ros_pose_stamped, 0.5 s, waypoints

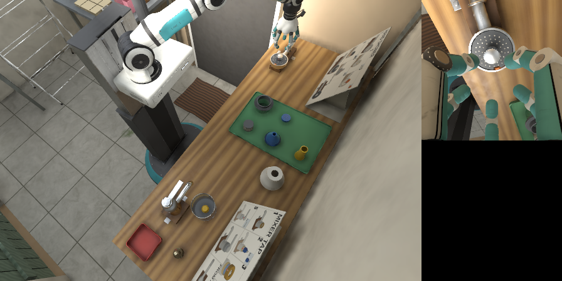R 449 604 179, 0 0 -100, 25 -97 0, 60, tips 0 -38 147, 36 -12 146, 23 31 146, -22 31 147, -36 -12 147. Base. Camera 721 -396 1066, -30 33 -90, 84 54 -8
pose: {position: {x: 0.4494, y: 0.6040, z: 0.1791}, orientation: {x: 0.992, y: 0.128, z: 0.000, w: 0.000}}
gripper: {position: 0.0599}
thumb: {thumb_x: 0.0000, thumb_y: -0.0377, thumb_z: 0.1467}
index: {index_x: 0.0362, index_y: -0.0118, index_z: 0.1465}
middle: {middle_x: 0.0225, middle_y: 0.0305, middle_z: 0.1464}
ring: {ring_x: -0.0223, ring_y: 0.0310, ring_z: 0.1467}
little: {little_x: -0.0362, little_y: -0.0116, little_z: 0.1465}
base: {forward: 0.0000, left: 0.0000, turn_left: 0.000}

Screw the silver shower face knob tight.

pose: {position: {x: 0.4496, y: 0.6039, z: 0.1885}, orientation: {x: 0.992, y: 0.128, z: 0.000, w: 0.001}}
gripper: {position: 0.0603}
thumb: {thumb_x: 0.0000, thumb_y: -0.0378, thumb_z: 0.1470}
index: {index_x: 0.0368, index_y: -0.0122, index_z: 0.1466}
middle: {middle_x: 0.0227, middle_y: 0.0306, middle_z: 0.1463}
ring: {ring_x: -0.0226, ring_y: 0.0312, ring_z: 0.1468}
little: {little_x: -0.0363, little_y: -0.0115, little_z: 0.1465}
base: {forward: -0.0001, left: -0.0002, turn_left: 0.000}
